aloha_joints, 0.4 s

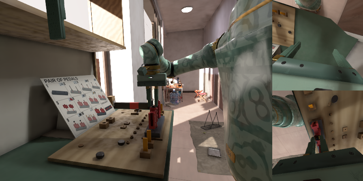R joints 80 47 -65 133 136 -135 -135, 376 -183 944, 0 0 -100, 100 -4 0, 16. L joints 137 51 -99 101 163 -131 99, 460 268 1141, 0 0 -100, 0 100 0, 110. Torso joints 266. Base. Camera 299 397 1078, 24 -96 -13, -97 -24 -5
[2.383, 0.895, -1.735, 1.764, 2.851, -2.286, 1.725, 1.00, 1.398, 0.822, -1.137, 2.313, 2.381, -2.360, -2.359, 0.15, 0.266, 0.000, 0.000, 0.000]

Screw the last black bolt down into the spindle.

[2.385, 0.894, -1.736, 1.763, 2.853, -2.287, 1.726, 1.00, 1.527, 0.856, -1.279, 2.310, 2.314, -2.194, -1.666, 0.06, 0.265, 0.000, 0.000, 0.000]
